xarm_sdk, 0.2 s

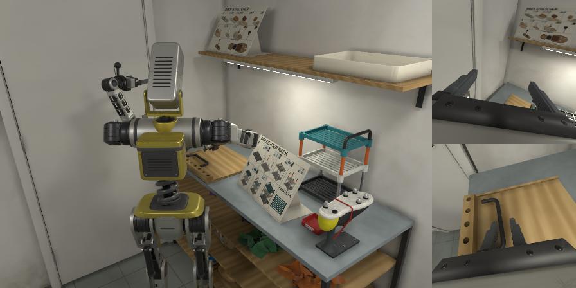R 648 -117 100, 62 41 -67, 58 -82 3, 26. L 491 221 575, 90 -43 -7, -43 -90 -7, 110. Base. Camera -1224 -275 914, 92 5 -38, 4 -100 -3
right.set_servo_cartesian([648.2, -116.7, 99.7, 177.7, -48.1, 36.9])
right.set_gripper_position(198)
left.set_servo_cartesian([490.7, 220.6, 574.7, -134.8, -84.3, -70.8])
left.set_gripper_position(850)
base.move(0.0, 0.0, 0.0)

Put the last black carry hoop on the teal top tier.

right.set_servo_cartesian([642.3, -103.7, 67.9, 180.4, -46.4, 35.4])
left.set_servo_cartesian([490.7, 220.4, 574.7, -134.6, -84.3, -71.0])
